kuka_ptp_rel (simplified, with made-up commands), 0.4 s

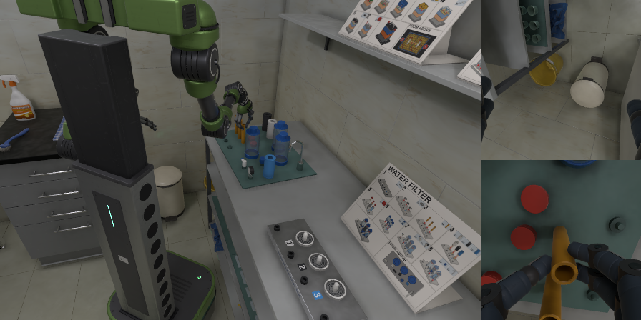R joints -12 26 75 -27 -72 -136, 673 -149 117, 0 0 -100, -86 52 0, 13, tips 0 -15 144, 12 15 146, -12 15 146. L joints 6 -32 144 -23 -109 -64, 301 256 156, 41 -17 -90, -51 78 -37, 126, tips 0 75 145, 12 -74 147, -12 -74 147. Torso joints 748. Base. Camera -696 -703 883, 77 32 -56, 40 -91 4

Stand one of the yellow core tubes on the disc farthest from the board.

R: PTP_REL {A1 0.54, A2 1.36, A3 10.83, A4 0.87, A5 -11.26, A6 -5.01}
R: GRIP(0.0)
